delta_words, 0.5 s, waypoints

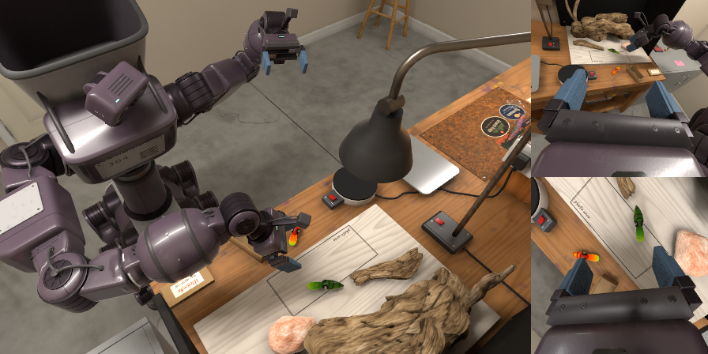R 35 736 402, 59 80 3, 4 0 -100, 94. L 42 571 867, 18 21 -96, -97 -11 -20, 94. Camera 882, -2 77 64, 100 3 0

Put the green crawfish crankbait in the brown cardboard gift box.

R right 24 down 29 near 35 tipaway 0 close 40 L right 0
